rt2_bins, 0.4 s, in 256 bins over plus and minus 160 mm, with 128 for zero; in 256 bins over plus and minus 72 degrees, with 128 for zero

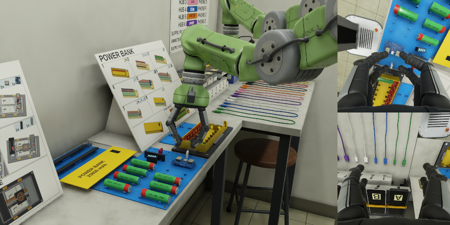R 327 -514 144, 0 0 -100, 0 100 0, 126, tips 18 -74 147, 18 74 147, -18 74 147, -18 -75 146. L 345 -6 61, 2 19 -98, 98 20 6, 23, tips 19 19 147, 18 -20 147, -18 -19 146, -18 19 146. Base. Camera 127 829 420, 29 -90 -31, -95 -32 3

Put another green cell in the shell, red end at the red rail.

0 128 128 128 128 128 128 0 128 128 128 128 128 128 128 128 128 128 128 128 128 170 126 117 138 48 209 128 128 128 128 128 128 128 128 128 128 128 128 128 128 128
